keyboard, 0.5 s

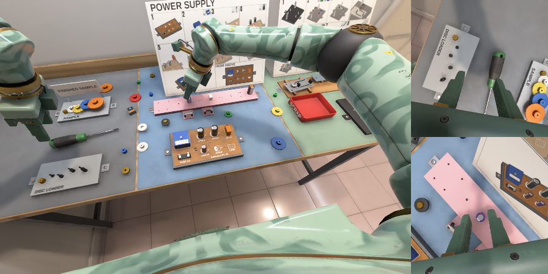R -61 404 444, -34 93 11, 31 0 95, 27. L -405 328 233, -34 93 -12, -35 -1 94, 46. Base. Head -12 58. Camera 464, 0 85 53, 100 0 0

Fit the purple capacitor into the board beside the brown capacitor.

R> f29 w1 x3
